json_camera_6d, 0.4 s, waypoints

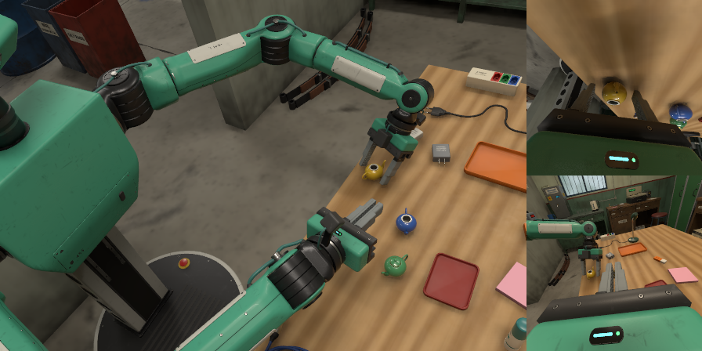R 198 59 742, 72 -49 50, 69 43 -58, 4. L 280 -13 1038, -31 80 51, 48 59 -65, 70. Camera 829, -20 -65 -73
{"right": {"position": [0.198, 0.059, 0.742], "rotation": [-0.069, -0.760, -0.646, 0.695, 0.428, -0.578], "gripper": 0.004}, "left": {"position": [0.280, -0.013, 1.038], "rotation": [0.824, -0.046, 0.565, 0.478, 0.593, -0.649], "gripper": 0.070}}

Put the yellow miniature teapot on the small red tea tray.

{"right": {"position": [0.198, 0.059, 0.742], "rotation": [-0.069, -0.760, -0.647, 0.695, 0.428, -0.578], "gripper": 0.000}, "left": {"position": [0.280, -0.013, 1.037], "rotation": [0.824, -0.046, 0.565, 0.477, 0.593, -0.649], "gripper": 0.036}}
